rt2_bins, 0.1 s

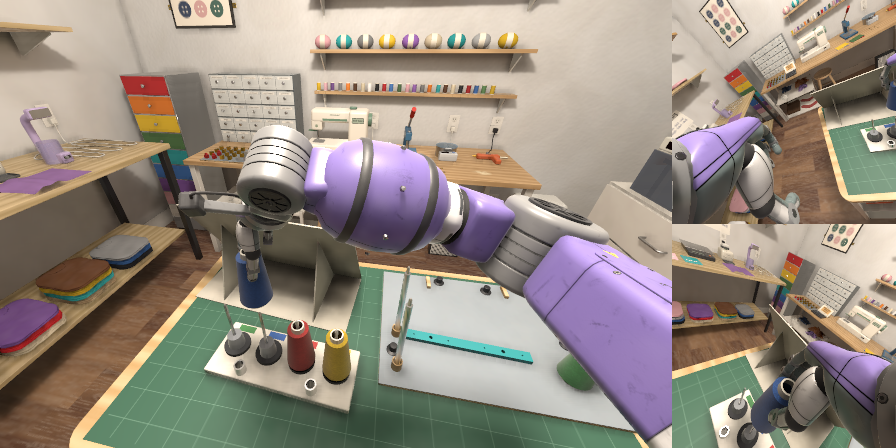R 532 55 269, -3 17 -99, 99 16 0, 36, tips 15 20 125, 24 71 125, 7 72 126, -10 43 56. L 401 418 441, 0 0 -100, -100 0 0, 40, tips 15 -9 116, 15 -84 116, 7 -43 74, -10 -40 66. Base. Camera 172 -17 561, 83 -16 -54, -19 -98 0

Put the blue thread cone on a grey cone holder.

0 127 128 122 128 128 128 198 128 128 128 128 128 128 128 128 128 128 128 128 128 128 128 128 128 128 151 128 128 128 128 128 128 128 128 128 128 128 128 128 128 128
